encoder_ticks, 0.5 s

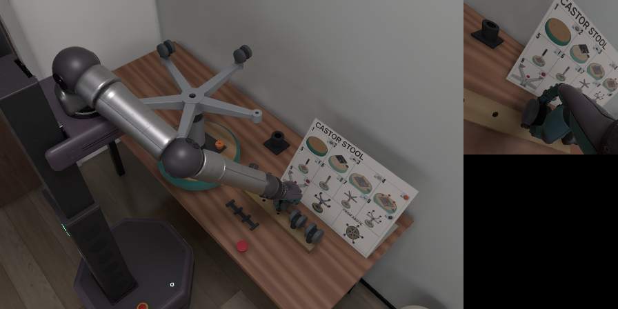R joints 78 108 47 55 -42 10 -47, 480 -407 93, 0 0 -100, 99 -14 0, 39, tips 16 16 124, 25 63 125, 6 77 125, -9 41 58, -21 41 53. Torso joints 923. Base. Camera -189 -859 1307, 43 47 -77, 75 -67 1
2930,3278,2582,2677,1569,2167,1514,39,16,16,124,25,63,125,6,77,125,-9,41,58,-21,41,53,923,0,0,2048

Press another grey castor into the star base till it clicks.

2932,3253,2567,2704,1575,2161,1532,24,19,52,113,21,44,118,5,60,120,-10,43,56,-21,42,51,923,0,0,2048
